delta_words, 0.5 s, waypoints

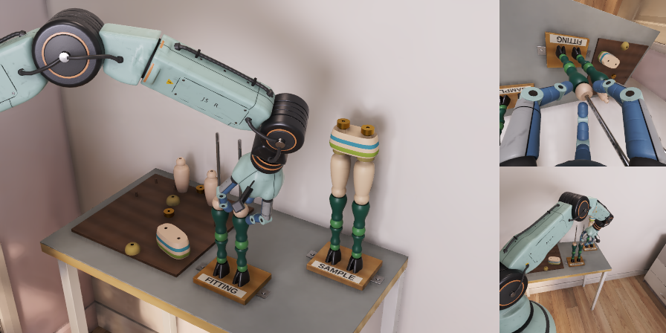R -18 685 1046, -28 88 38, -52 -47 71, 36, tips 0 -26 146, 23 13 147, -22 13 146. Camera 1620, 0 50 87, 100 1 0

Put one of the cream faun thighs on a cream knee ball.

R left 19 up 9 near 54 tipnear 3 cw 5 close 6t500503500i497499500m502498500
